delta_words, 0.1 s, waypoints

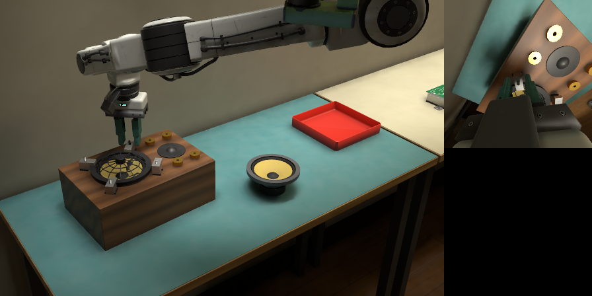R -229 694 1203, 0 100 0, 99 0 -12, 29. Base. Camera 1650, 0 51 86, 100 0 0

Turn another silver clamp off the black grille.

R down 7 tipaway 0 close 20 B500500500
